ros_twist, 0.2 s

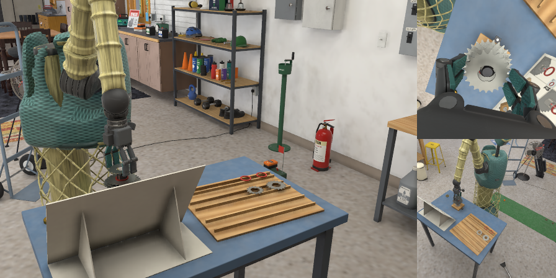R 338 -557 159, 0 0 -100, 80 -60 0, 85. Base. Camera 771 -1744 716, -11 93 -35, 99 12 1

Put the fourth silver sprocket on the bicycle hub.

twist: {linear: {x: -0.005, y: 0.000, z: -0.013}, angular: {x: 0.00, y: 0.00, z: 0.00}}
gripper: {position: 0.076}
cmd_vel: {linear: {x: 0.000, y: 0.000}, angular: {z: 0.00}}
